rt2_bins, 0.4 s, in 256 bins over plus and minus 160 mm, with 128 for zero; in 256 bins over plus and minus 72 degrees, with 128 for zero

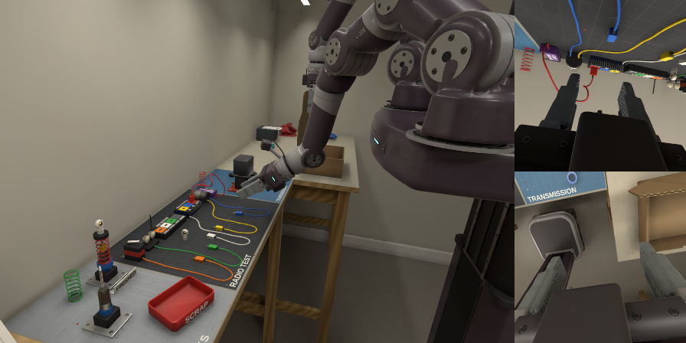R 322 -443 1152, 1 -1 -100, 0 -100 1, 94. L 466 -109 941, 81 9 -58, -11 99 -1, 50. Base. Camera 223 664 1281, 24 -91 -33, -96 -27 4

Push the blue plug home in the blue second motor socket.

0 128 128 128 128 128 128 0 129 130 110 128 127 128 209 128 128 128
